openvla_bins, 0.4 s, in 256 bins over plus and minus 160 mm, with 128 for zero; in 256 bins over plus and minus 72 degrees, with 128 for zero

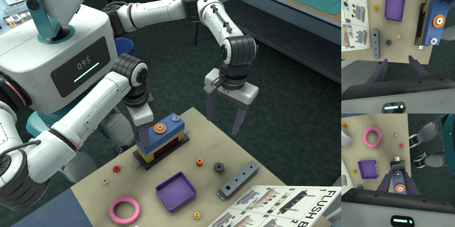R -85 70 746, 2 64 77, -40 -70 59, 40. L 156 27 742, 3 64 76, -78 -46 42, 76. Base. Camera 745, -2 -64 -77

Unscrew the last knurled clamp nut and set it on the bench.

127 128 128 129 164 171 80 128 128 128 128 128 128 150 128 128 128
